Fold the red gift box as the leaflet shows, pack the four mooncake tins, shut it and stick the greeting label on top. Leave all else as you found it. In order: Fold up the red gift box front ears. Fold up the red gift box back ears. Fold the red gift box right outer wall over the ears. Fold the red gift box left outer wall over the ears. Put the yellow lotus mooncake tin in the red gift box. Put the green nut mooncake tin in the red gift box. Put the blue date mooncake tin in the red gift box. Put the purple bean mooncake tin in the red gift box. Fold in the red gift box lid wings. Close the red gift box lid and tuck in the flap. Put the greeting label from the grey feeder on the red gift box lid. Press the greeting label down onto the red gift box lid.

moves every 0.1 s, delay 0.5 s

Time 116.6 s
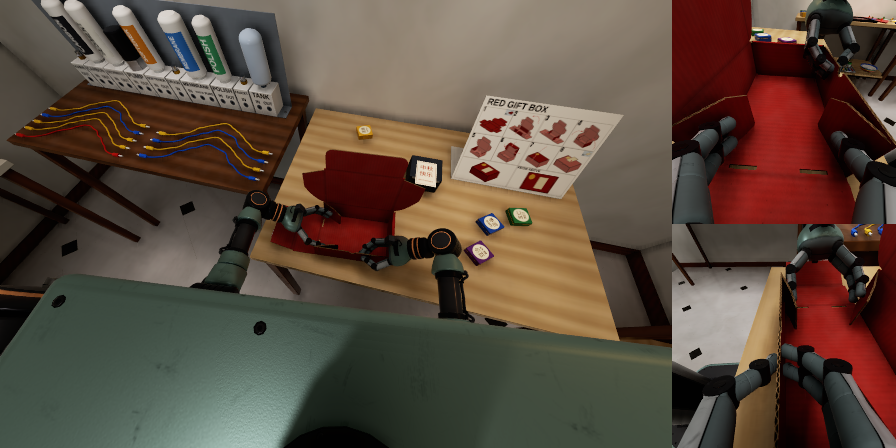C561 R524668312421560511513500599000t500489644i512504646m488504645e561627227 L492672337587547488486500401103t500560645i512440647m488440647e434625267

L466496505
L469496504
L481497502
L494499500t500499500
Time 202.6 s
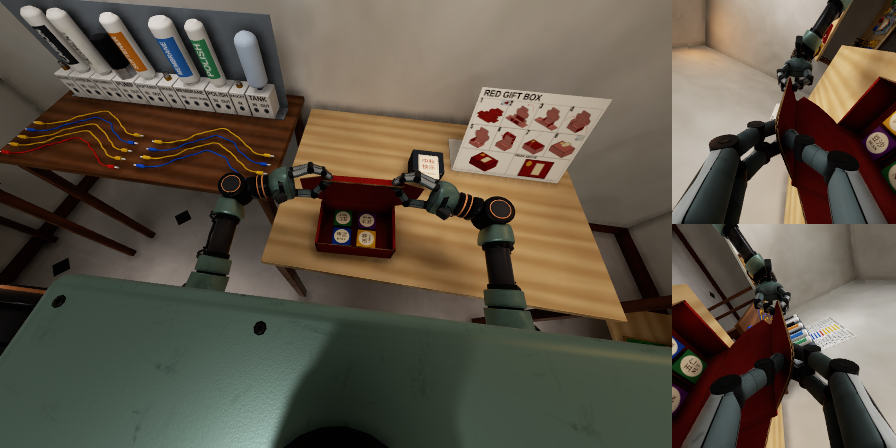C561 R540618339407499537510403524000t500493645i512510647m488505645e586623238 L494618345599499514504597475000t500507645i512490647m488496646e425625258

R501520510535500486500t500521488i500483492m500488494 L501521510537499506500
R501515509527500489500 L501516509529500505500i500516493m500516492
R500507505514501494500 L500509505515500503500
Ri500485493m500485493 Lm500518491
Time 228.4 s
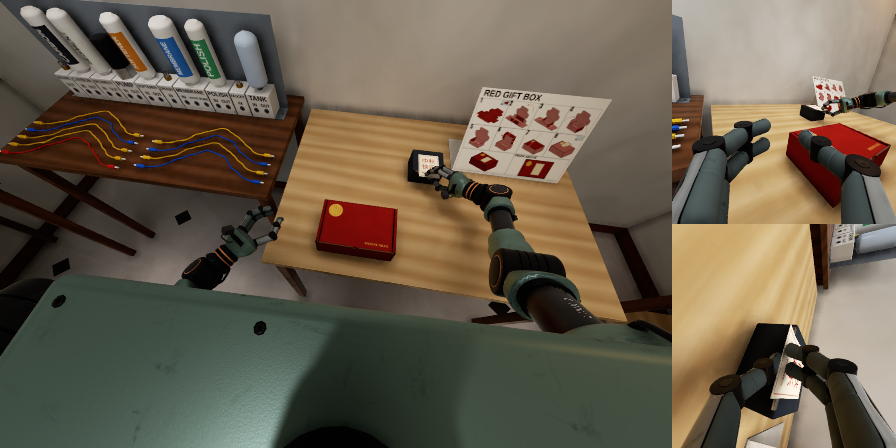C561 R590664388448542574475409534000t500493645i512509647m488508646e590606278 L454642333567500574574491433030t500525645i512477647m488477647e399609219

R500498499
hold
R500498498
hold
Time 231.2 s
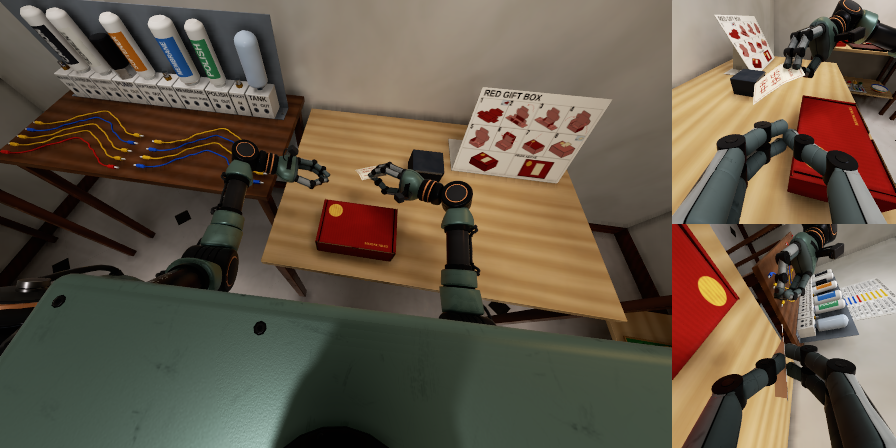C561 R524633360421529554490407536000t500495645i512507646m488508646e559625250 L491639366592540502502500400000t500507645i512497646m488497646e433617285

hold
hold
hold
R500499499 L500499498
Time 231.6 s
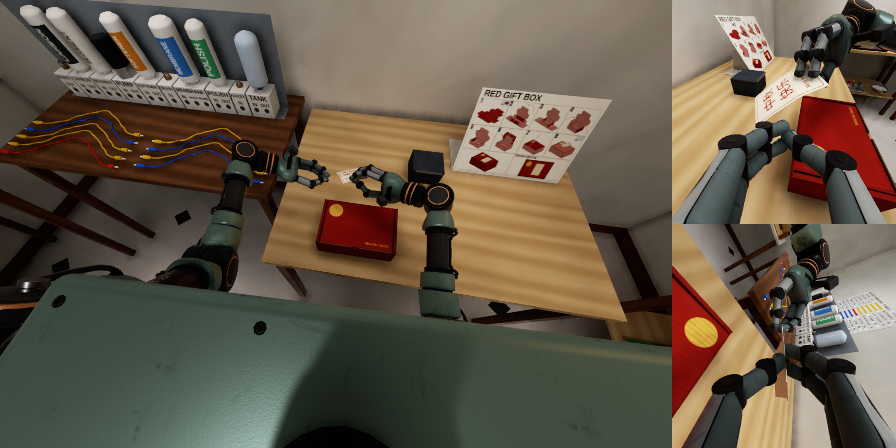C561 R516631358418526551493407536000t500495645i512507646m488508646e555625250 L491639366592540502502500400000t500506645i512497646m488497646e433617286

hold
Rm500490495
hold
hold
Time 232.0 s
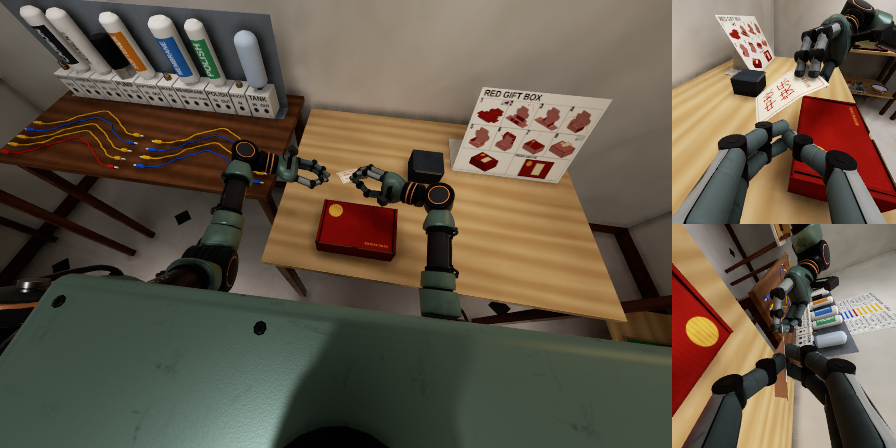C561 R516631358417527550492407537000t500495645i512507646m488508646e555625250 L491639366592540502502500400000t500506645i512497646m488497646e433617285

hold
B498502496
B494510485
L500498498 B487522468
B481533453
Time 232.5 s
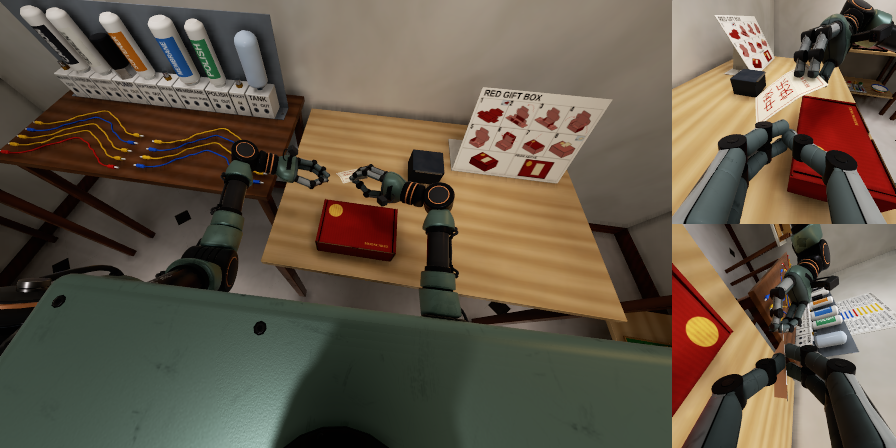C561 R516631358417527550492407537000t500495645i512507646m488507646e555625250 L491639366592540502502500400000t500506645i512497646m488497646e433617285

B477542441
B474548434
R498499500 B473550431
Rt500509496i500489495 B474548432
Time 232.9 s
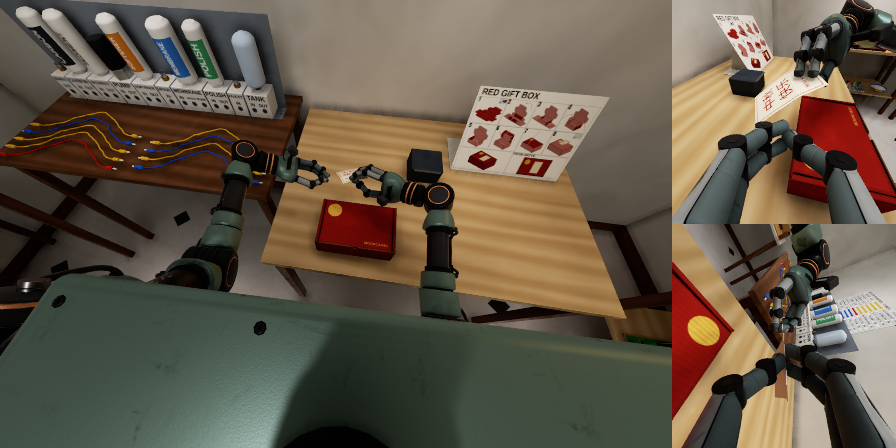C562 R515631357417526550493407537000t500495645i512507646m488507646e552625247 L491639366591540502502500400000t500506645i512497646m488497646e431617285

B478542440
B481535449
B486525462
B493513480
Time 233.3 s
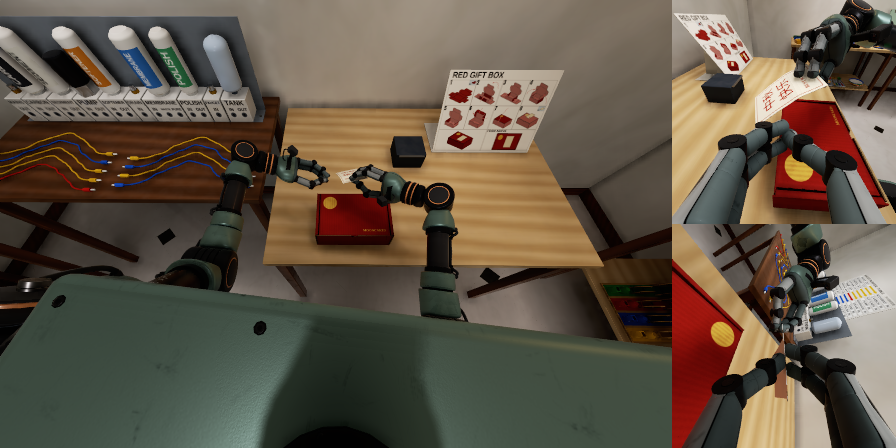C561 R516631358417526550492407536000t500495645i512507646m488507646e552625248 L491639366592540502502500400000t500506645i512497646m488497646e431617286

L503499499500500501500
hold
hold
hold
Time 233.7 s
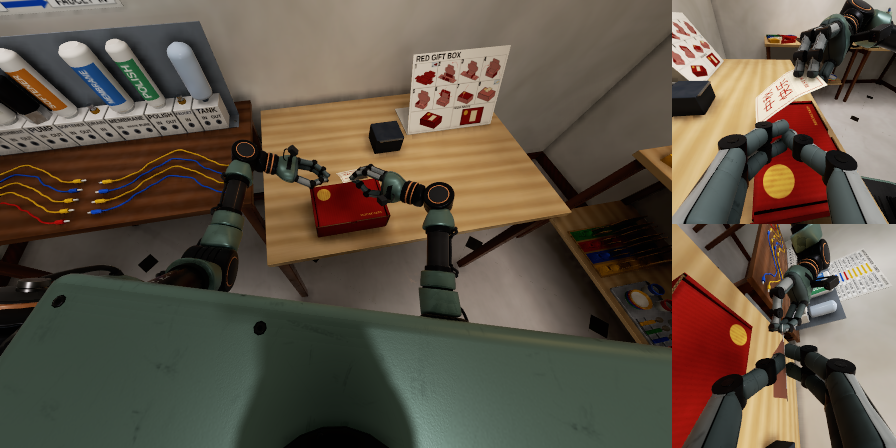C561 R516631358418527550492407537000t500495645i512507646m488507646e555625250 L492639366592540502502500400000t500506645i512497646m488497646e433617286

hold
hold
hold
hold
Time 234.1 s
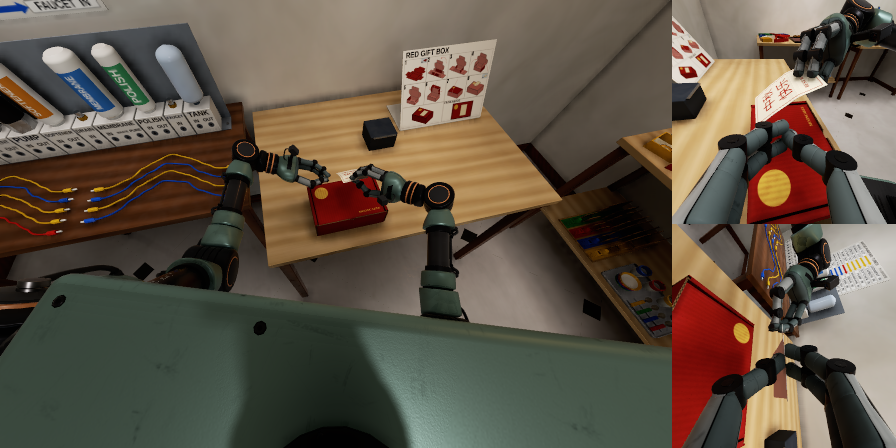C561 R516631358418527550492407537000t500495645i512507646m488507646e555625250 L492639366591541502502500400000t500506645i512497646m488497646e433617285

hold
hold
R500518500
R500535501
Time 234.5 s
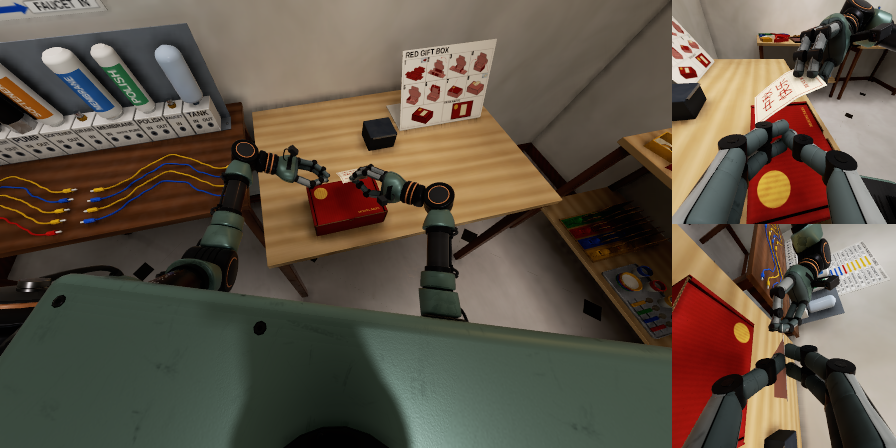C561 R516631358418527550492407536000t500495645i512507646m488507646e555625250 L491639366591540502502500400000t500506645i512497646m488497646e433617285

R501527500
hold
R501500499
hold
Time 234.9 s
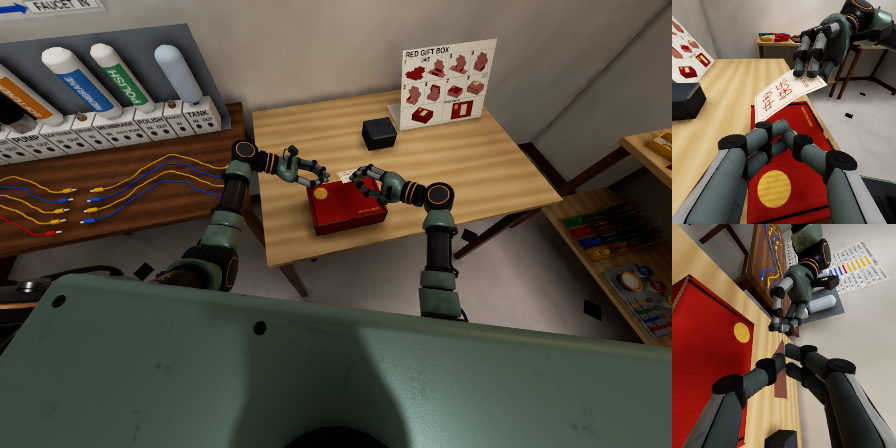C561 R516631358417527550492407537000t500495645i512507646m488507646e555625250 L491639366591541502502500400000t500506645i512497646m488497646e433617285

hold
hold
hold
hold
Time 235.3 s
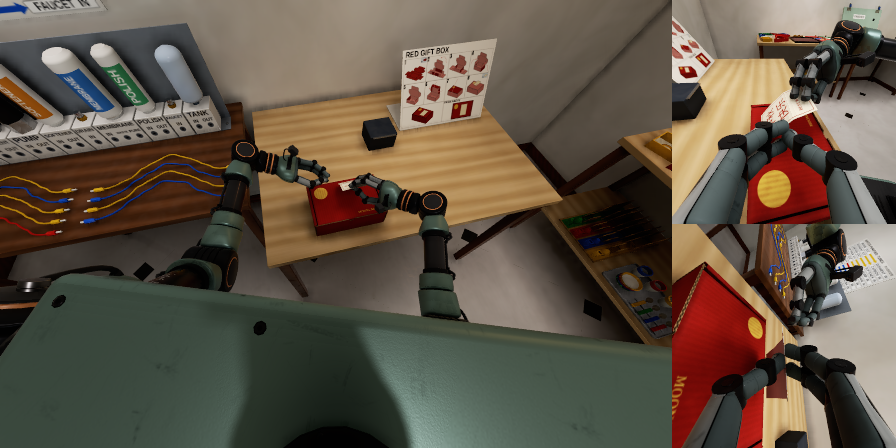C561 R516641358417526550492407536000t500495645i512507646m488507646e555625250 L491639366591541502502500400000t500506645i512497646m488497646e433617285

hold
hold
hold
hold
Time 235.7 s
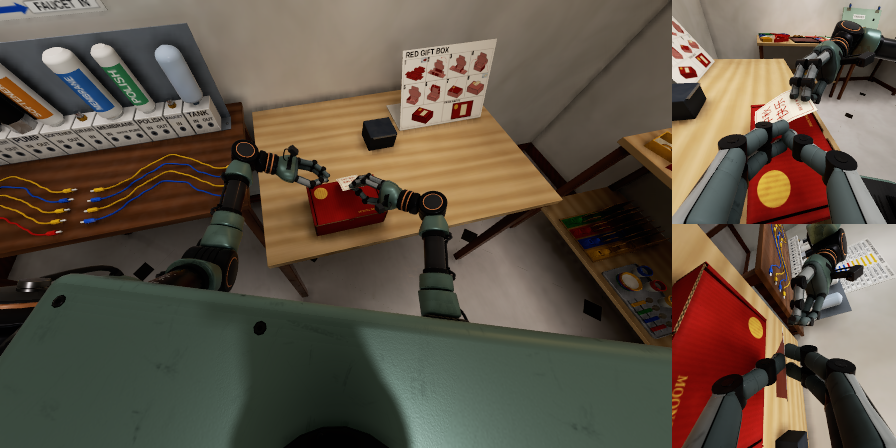C561 R516641358417527550492407537000t500495645i512507646m488507646e556625250 L491639366591540502502500400000t500506645i512497646m488497646e433617285

hold
hold
hold
hold
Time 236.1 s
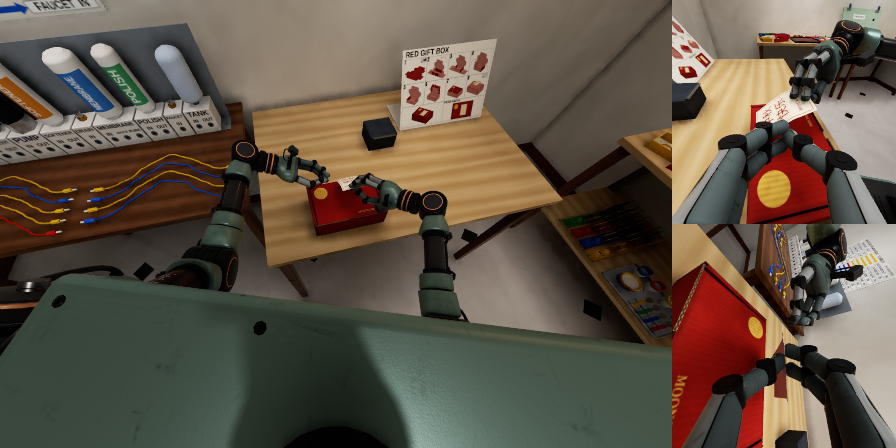C561 R516641358417527550492407537000t500495645i512507646m488507646e556625250 L491639366591540502502500400000t500506645i512497646m488497646e433617285

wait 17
Rt500508496i500488494m500490495
hold
hold
hold
hold
hold
hold
hold
hold
hold
R500507499499499500500t500512495i500486493m500488494 L505502498
R500515498498499500500t500522488i500479488m500481489 L510505498
R501518497496500499500t500527483i500475485m500476486 L513506497
R501518497495500498500 L513505498
R501516495490500498500 L513507498
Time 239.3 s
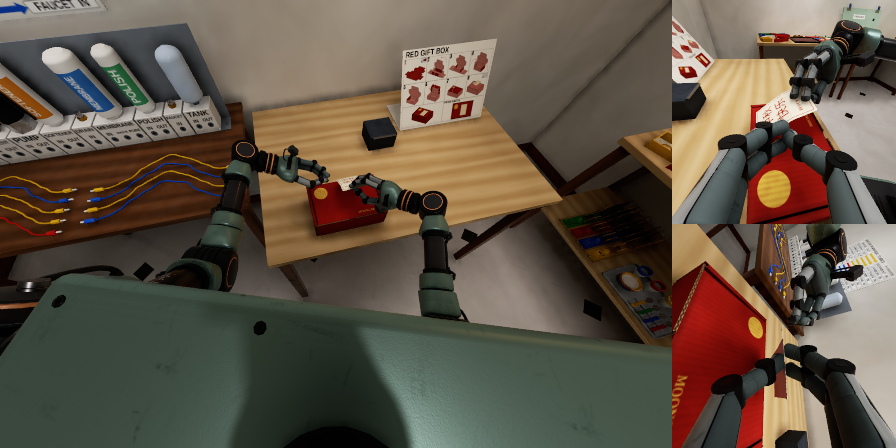C561 R516641358417527550492407537000t500494645i512507646m488507646e556625250 L491639366591540502502500400000t500506645i512497646m488497646e433617285

R501514494486500497500i500475485 L515508500
R502513494483500496500 L518511502
R501511496484500496500 L521512503
R501505498490500498500 L521513504
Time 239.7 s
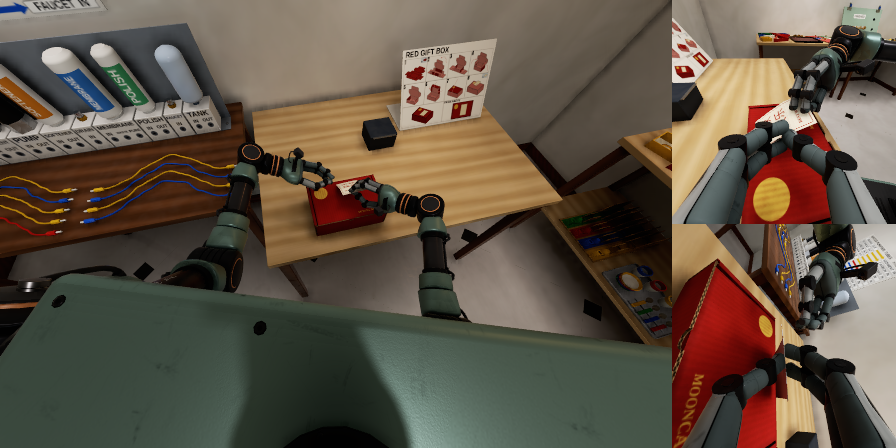C561 R516647358417529548491409541000t500495645i512506646m488507645e556625250 L495641365591540502502500400000t500506645i512497646m488497646e435618285

L521513504
L518513503
R500499499 L513513502
L507515500
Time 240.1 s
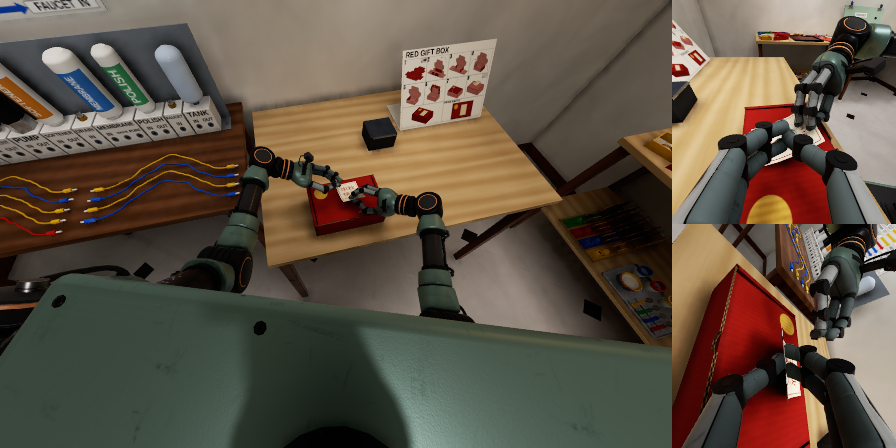C561 R517655356419544540487421560000t500495645i512506646m488506645e556625253 L503646366591540502502500400000t500506645i512497646m488497646e442617286

L502515500
L499514499
L499513499
L499509499
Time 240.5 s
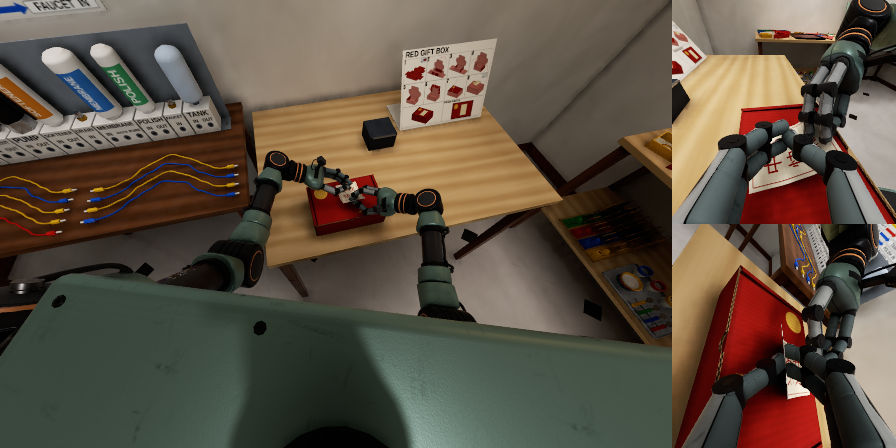C561 R517655355419545538487424563000t500495645i512506646m488506645e556624254 L510652368592540502502500400000t500506645i512497646m488497646e447616288

L499508497
hold
hold
Rt500514493i500486493m500488494 L499509497
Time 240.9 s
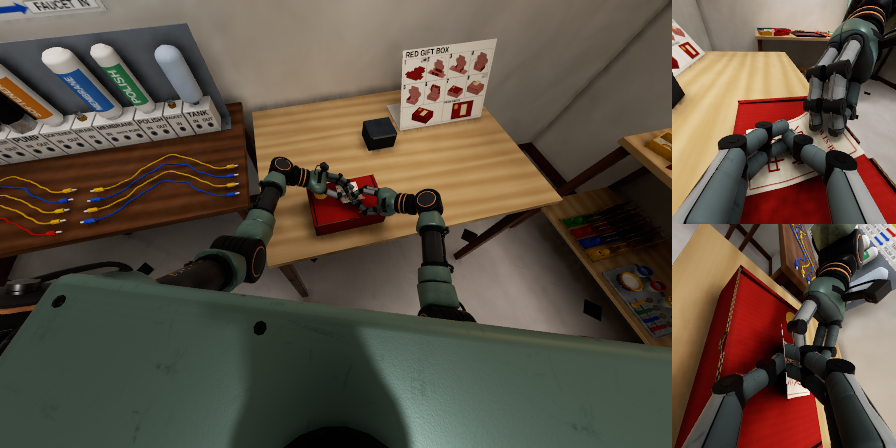C561 R517656356419545538487423563000t500495645i512506646m488506645e556624254 L512658369592539502502501400000t500506645i512497646m488498645e448614291

R500497499t500501500i500499500m500499500 L499511497
Rt500499500i500501500m500501500
R499497499t500498500i500503500m500503500 L498511496
Rt500497499i500504499m500504499
R499497499t500491499i500508500m500509500
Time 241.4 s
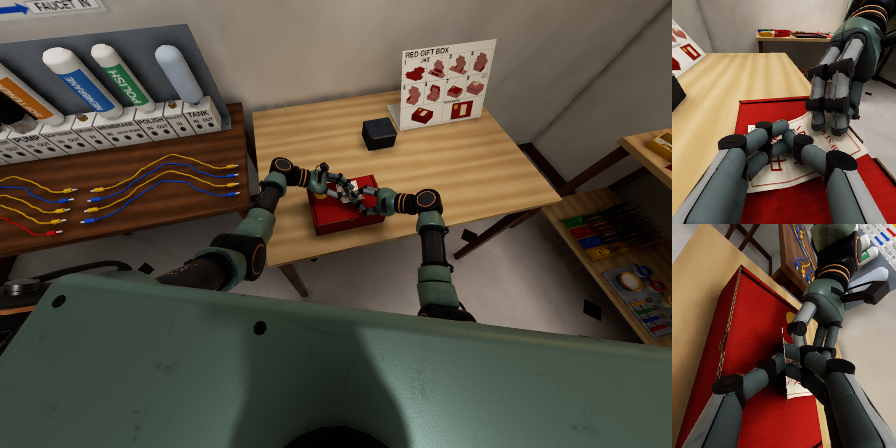C561 R517656356419545538487423563000t500495645i512506646m488506645e556624255 L512658369592539502502501400000t500506645i512497646m488499645e448614292

Rt500490499m500507501 Lt500498499m500498501
R500497499500500500500t500491499i500505501m500505501
R500497499t500495499m500503501
R500497498i500502500 Lt500498499
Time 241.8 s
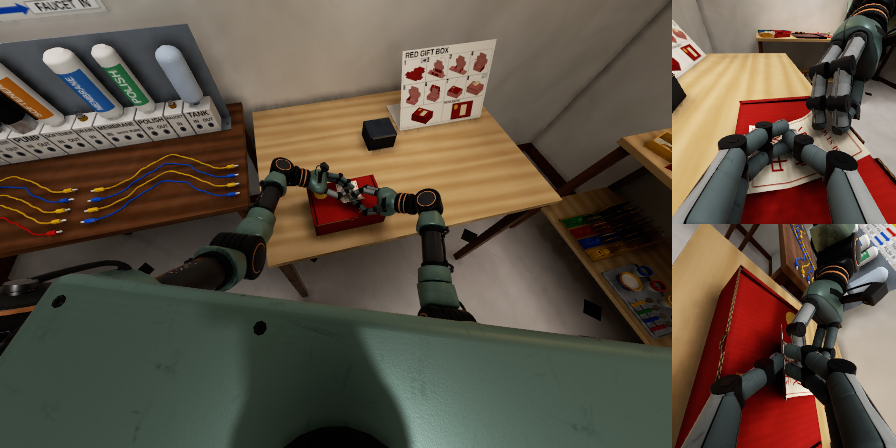C561 R517655356420545538487423563000t500492646i512508646m488507645e556624255 L512658369592539502502501400000t500507645i512497646m488500644e448614292

R500497496
R501497494t500502499i500501500
R502497488t500503499
R504498482t500503499 Lm500497502
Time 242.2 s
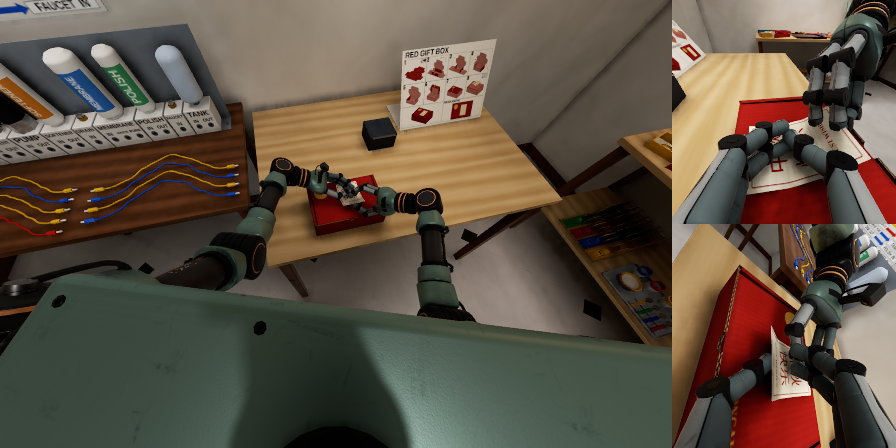C561 R517655356420546538487423563019t500479646i512515646m488515646e556624255 L512658369592539502502501400000t500507645i512497646m488500644e448614292

R505499479t500503500
R506499478 L497509497t500498499
R507498478 L497509498
R509497483 Lt500498499
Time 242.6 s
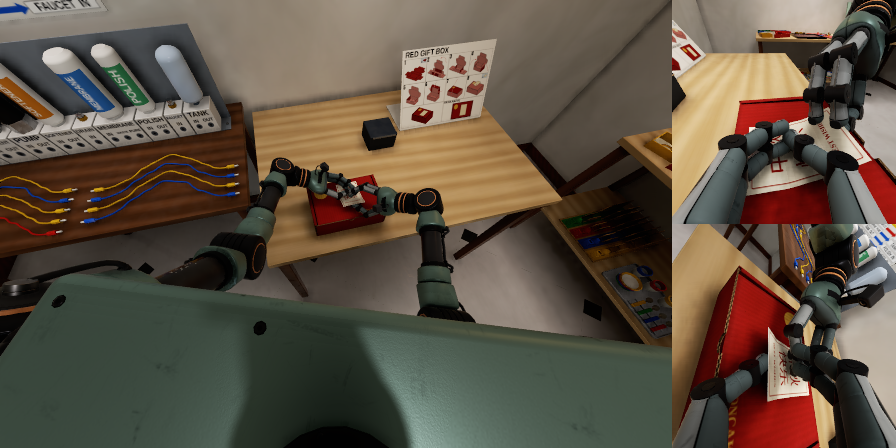C561 R517654355420545539487423562021t500478645i512517646m488517646e556625253 L512658369592539502502501400000t500507645i512497646m488500644e448614292

R518490489
R529482495 L498507499m500495503
R536478498 L498497498
R538477500 L499488500t500498499m500494503
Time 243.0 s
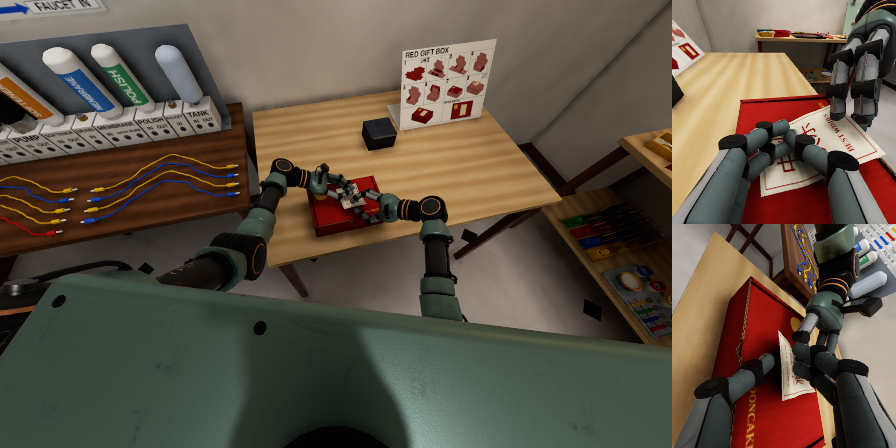C561 R519654348420545539487423563018t500482645i512517646m488517646e557627246 L512659369592539502502500400000t500508645i512498646m488502643e448614293

R538477503 L509487507
R537478504 L518495511
R538479506 L514507508m500499500
R535481507 L505514502
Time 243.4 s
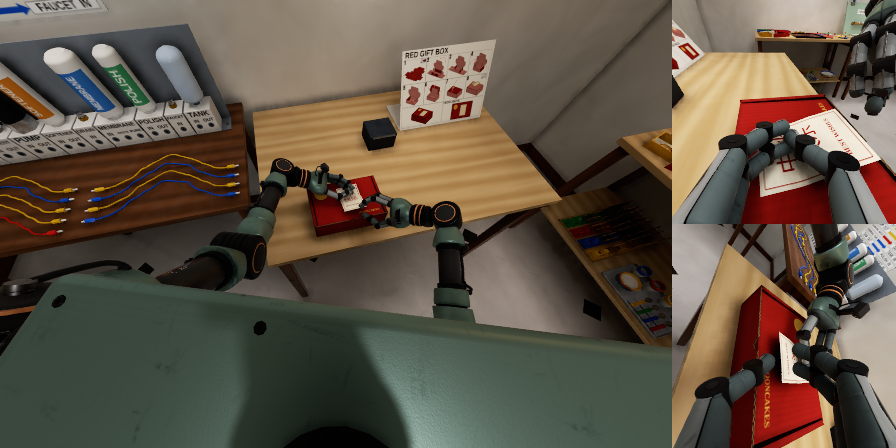C561 R528649343420546538486423563018t500482645i512517646m488517646e568627242 L512659369592539502502500400000t500508645i512498646m488501643e448614292

R521487505 L499511499
R506496501 L498504498m500500501
L498492498
L498480498
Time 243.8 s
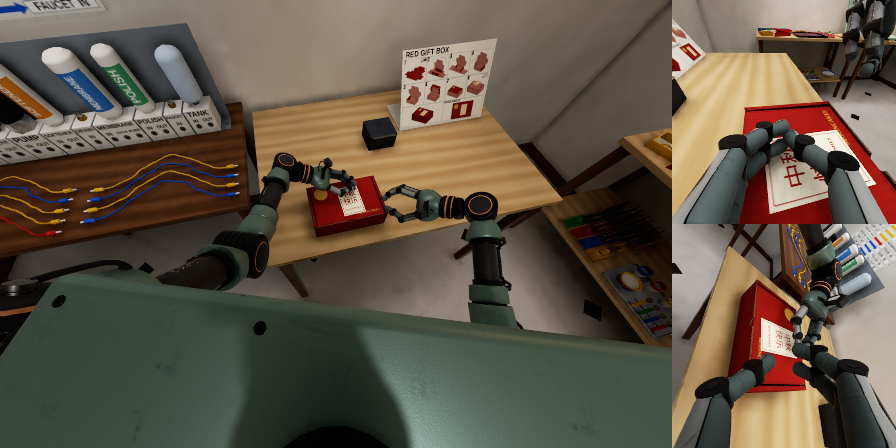C561 R545639344420546538486424563018t500482645i512517646m488517646e585622244 L516656372591540502502500400000t500507645i512498646m488497646e451611295

L499480499t500498499
hold
Lm500501500
Lt500498500
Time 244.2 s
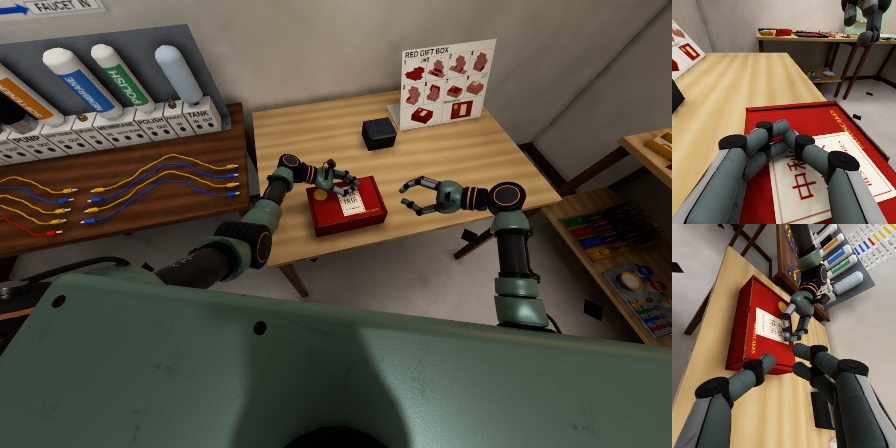C561 R552635346419545538487423563018t500482645i512517646m488517646e591620246 L517658373592540502502501400000t500507645i512498646m488497645e451610297

hold
hold
R499499500
L499499500t500498499m500502499
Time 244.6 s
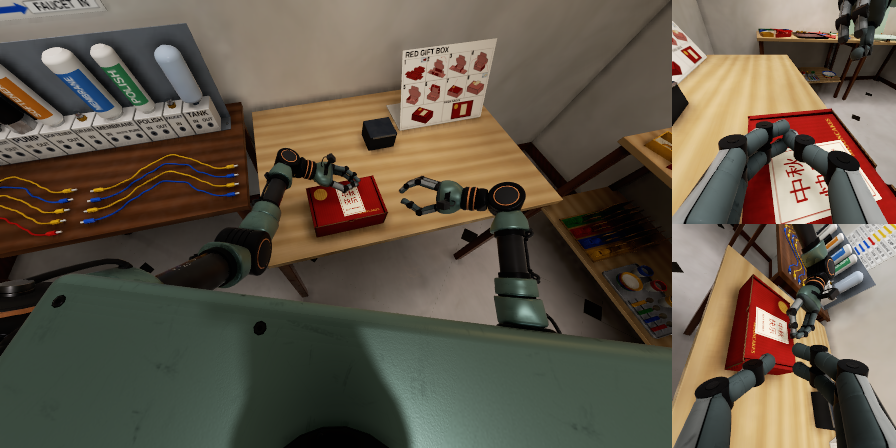C561 R552635346419545538487423563018t500482645i512517646m488517646e590620245 L517653372591541502502500400000t500507644i512498646m488497646e451612294

hold
hold
hold
L480505494
L464511490
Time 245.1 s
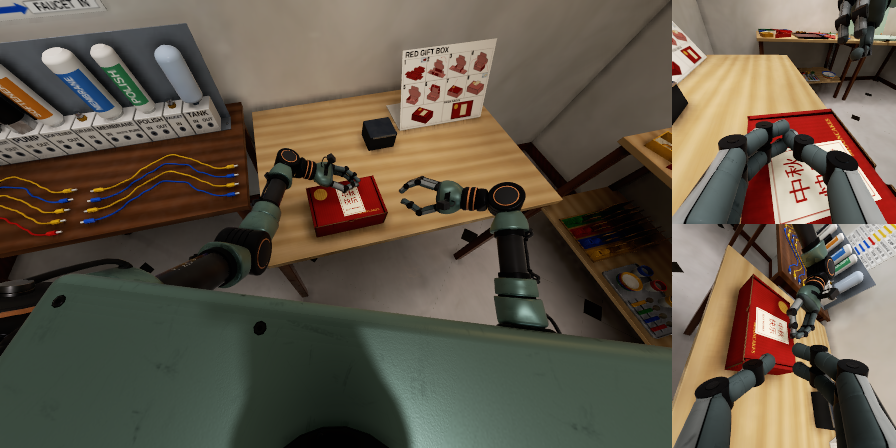C561 R552635346420545538487423563018t500482645i512517646m488517646e590620245 L517653372591541502502500400000t500507645i512498646m488497646e451612294

L470516491
L489515496
L499510499
L501505499
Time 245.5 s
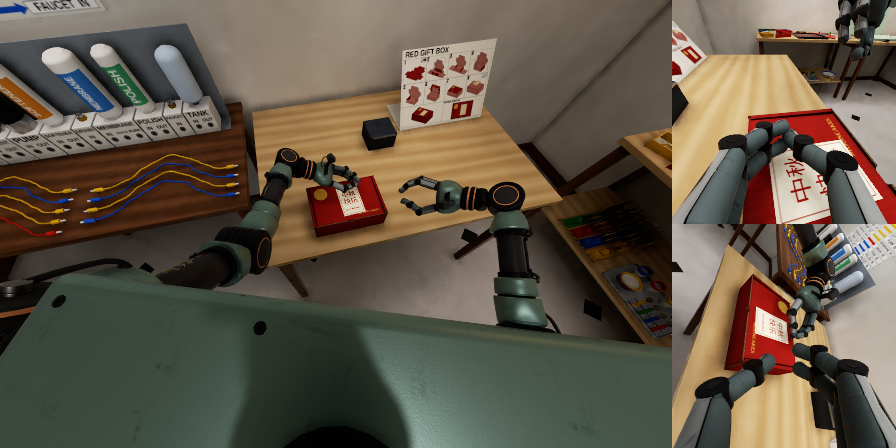C561 R552635346420545538487423563018t500482645i512517646m488517646e590620245 L516653372591540502502500400000t500507645i512498646m488497646e449612293

R500500500 L500497498
L500489495
L505489481
L509497466m500501500
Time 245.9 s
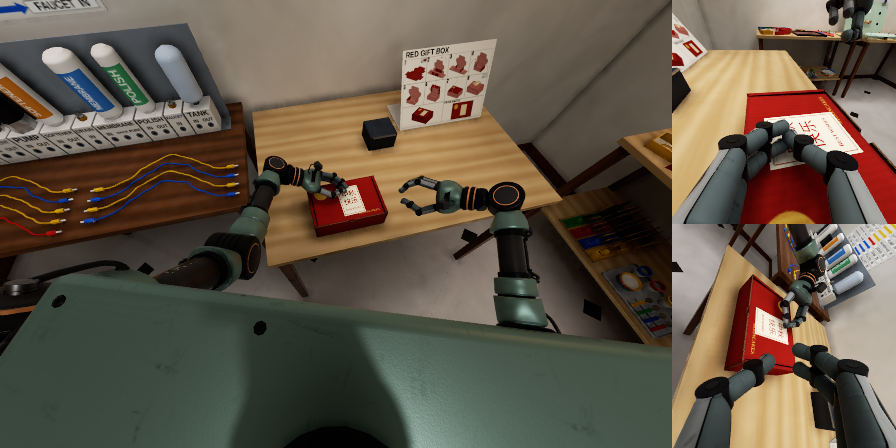C561 R552635346420546538486423563018t500482645i512517646m488517646e591620246 L507658370592540502502500400000t500507645i512498646m488499645e446613293

L506509471
L502513489
L500511499
L499505500
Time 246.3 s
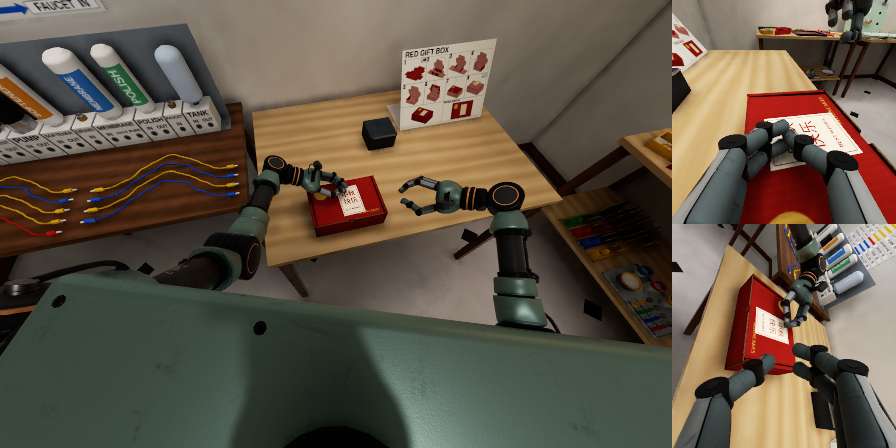C562 R552636346420546538487424563018t500482645i512517646m488517646e590620245 L507656368591541502502500400000t500507645i512498646m488498645e445616287

L499497499t500497499
L502489499
L519489501
L535497502
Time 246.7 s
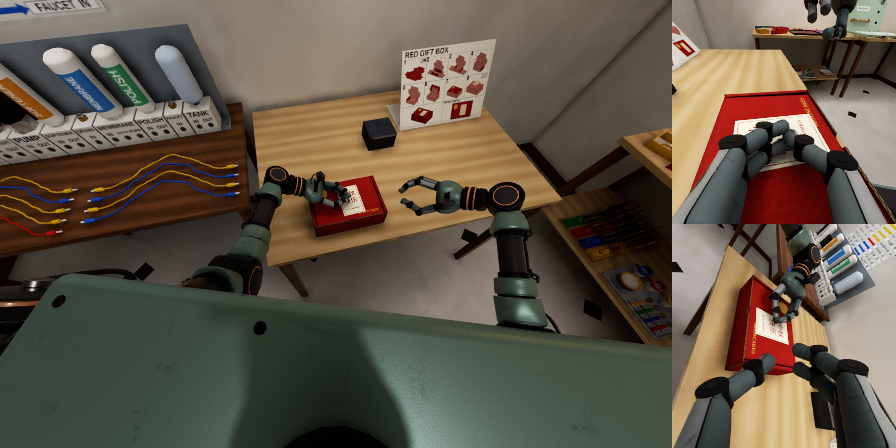C561 R552635346420545538487423563018t500482645i512517646m488517646e590620246 L509659361592540502502501400000t500507645i512498646m488499645e446620282

L528507501
L510513500
L499511499
L497505499
